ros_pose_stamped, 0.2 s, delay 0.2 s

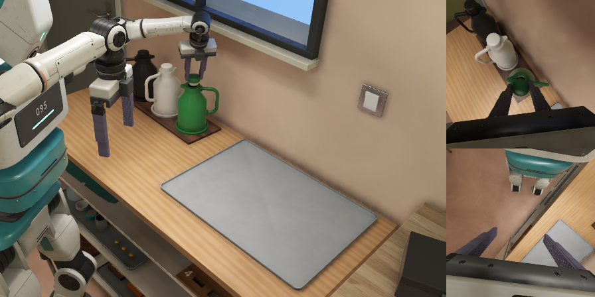R 371 -33 434, 0 0 -100, 0 100 0, 128. L 348 677 252, -17 29 -94, 85 52 0, 44. Base. Camera 837 -930 1107, -18 80 -58, 97 25 5
right_pose: {position: {x: 0.3710, y: -0.0333, z: 0.4337}, orientation: {x: 0.000, y: 1.000, z: 0.001, w: 0.000}}
right_gripper: {position: 0.1280}
left_pose: {position: {x: 0.3476, y: 0.6771, z: 0.2518}, orientation: {x: -0.481, y: -0.860, z: -0.084, w: 0.148}}
left_gripper: {position: 0.0438}
base: {forward: 0.0000, left: 0.0000, turn_left: 0.000}

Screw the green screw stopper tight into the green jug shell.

right_pose: {position: {x: 0.3707, y: -0.0334, z: 0.4339}, orientation: {x: 0.000, y: 1.000, z: 0.000, w: 0.000}}
left_pose: {position: {x: 0.3425, y: 0.6844, z: 0.2519}, orientation: {x: -0.482, y: -0.860, z: -0.084, w: 0.147}}
left_gripper: {position: 0.0345}
